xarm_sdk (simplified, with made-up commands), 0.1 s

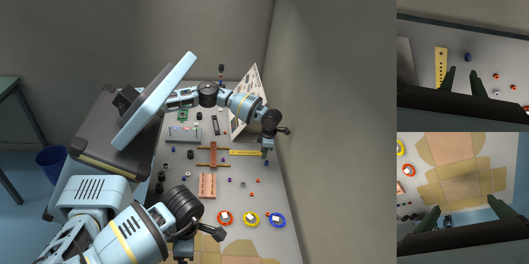R 341 -364 277, 0 0 -100, 0 -100 0, 110. L 660 222 69, -2 0 -100, -9 -100 0, 34. Base. Camera 388 -695 983, -3 76 -65, 100 4 0
right.set_servo_cartesian([340.8, -364.3, 277.4, 179.9, 0.0, 0.0])
right.set_gripper_position(850)
left.set_servo_cartesian([660.4, 221.6, 69.1, -179.9, 1.1, -5.1])
left.set_gripper_position(263)
base.move(0.0, 0.0, 0.0)

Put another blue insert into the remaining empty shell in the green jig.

right.set_servo_cartesian([340.6, -364.1, 277.6, 180.0, -0.1, 0.0])
left.set_servo_cartesian([679.7, 213.2, 52.5, -179.7, 0.2, -5.1])
base.move(0.0, -0.1, 0.0)
